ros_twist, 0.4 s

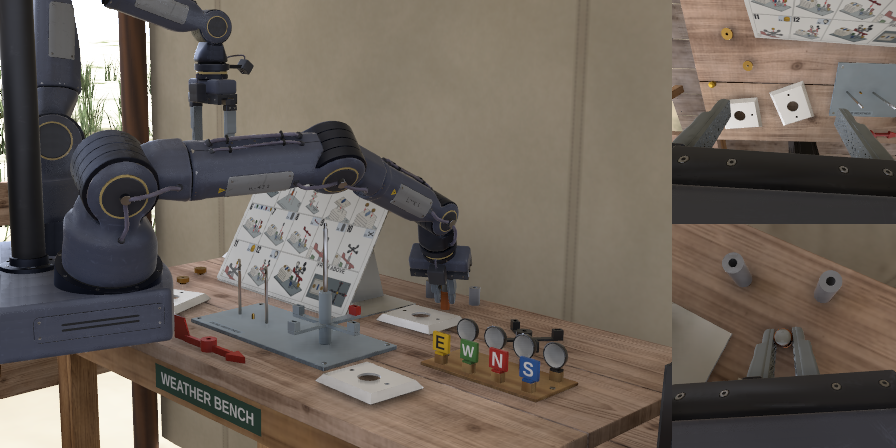R 751 -30 28, 39 38 -84, 71 -71 1, 17. L 400 300 319, 0 0 -100, 20 -98 0, 110. Base. Camera -310 -1598 533, 45 87 -19, 89 -46 0

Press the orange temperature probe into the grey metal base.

right_twist: {linear: {x: 0.002, y: -0.002, z: 0.010}, angular: {x: 0.00, y: 0.00, z: 0.00}}
right_gripper: {position: 0.000}
left_twist: {linear: {x: 0.000, y: 0.000, z: 0.000}, angular: {x: 0.00, y: 0.00, z: 0.00}}
left_gripper: {position: 0.110}
cmd_vel: {linear: {x: 0.000, y: 0.000}, angular: {z: 0.000}}
